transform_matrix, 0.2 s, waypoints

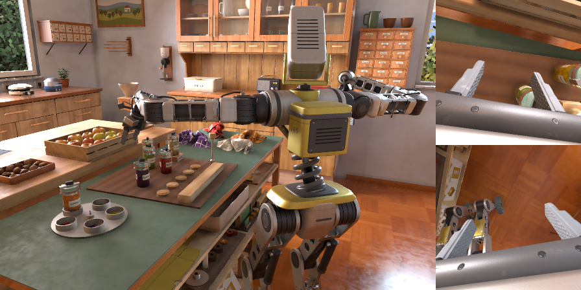R 295 -360 228, 0 0 -100, 0 -100 0, 110. L 501 595 161, 28 34 -90, 77 -64 0, 74. Base. Camera -998 619 555, 92 -27 -28, -28 -96 1
right matrix: 1.000 0.000 0.000 0.295 0.000 -1.000 -0.001 -0.360 0.000 0.001 -1.000 0.228; gripper: 0.110
left matrix: 0.576 0.766 0.285 0.501 0.687 -0.643 0.338 0.595 0.442 0.001 -0.897 0.161; gripper: 0.074
base: 0.000 0.000 0.000

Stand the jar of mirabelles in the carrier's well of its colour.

right matrix: 1.000 0.000 0.000 0.295 0.000 -1.000 0.000 -0.360 0.000 0.000 -1.000 0.228
left matrix: 0.696 0.598 0.396 0.589 0.520 -0.801 0.296 0.544 0.494 0.000 -0.869 0.163; gripper: 0.075
base: 0.000 0.000 0.001
